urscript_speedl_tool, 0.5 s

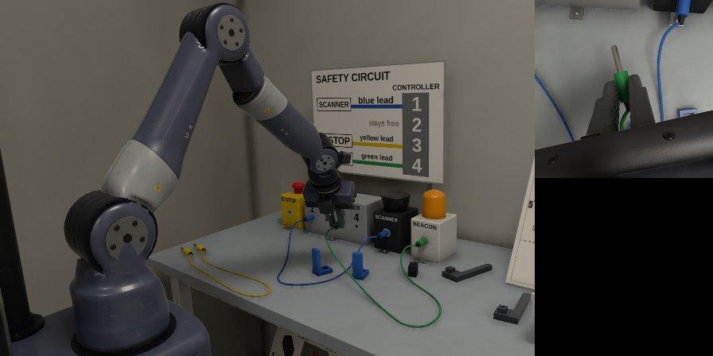R 144 356 1121, 21 84 49, 92 0 -40, 13. Base. Camera 462, -1 21 98, 100 7 0

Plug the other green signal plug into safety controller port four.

speedl(in_tool([0.083, -0.022, 0.114, -0.36, -0.01, 0.56]), a=5)
rq_move(254)
set_base([0.000, 0.000, 0.000])
